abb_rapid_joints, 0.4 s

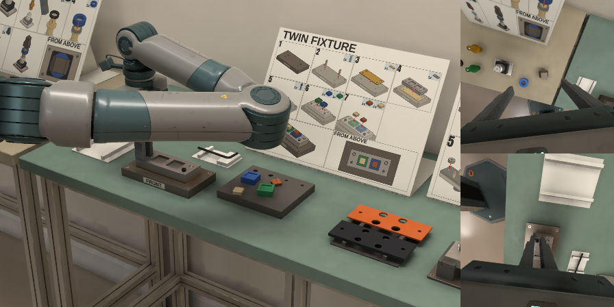R joints 65 74 -53 141 96 -103 1, 377 -360 54, -1 0 -100, 90 -43 -1, 14. L joints 114 11 -90 64 -70 104 -124, 672 37 283, 0 0 -100, 0 -100 0, 128. Torso joints 582. Camera -1098 -820 817, 88 16 -45, 17 -98 -1
T_ROB_R: MoveAbsJ [65.1,73.8,-53.2,140.9,95.8,-103.3,0.9], vmax, fine, tool0;
T_ROB_R: g_MoveTo 13.5;
T_ROB_L: MoveAbsJ [114.3,10.9,-90.5,64.1,-70.1,103.8,-124.4], vmax, fine, tool0;
T_ROB_L: g_MoveTo 128.0;
Set_torso [582.5];

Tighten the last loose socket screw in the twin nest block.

T_ROB_R: MoveAbsJ [66.2,73.9,-53.4,140.7,96.6,-103.5,-61.6], vmax, fine, tool0;
T_ROB_L: MoveAbsJ [114.6,10.7,-90.3,63.5,-69.9,104.3,-124.7], vmax, fine, tool0;
Set_torso [577.7];
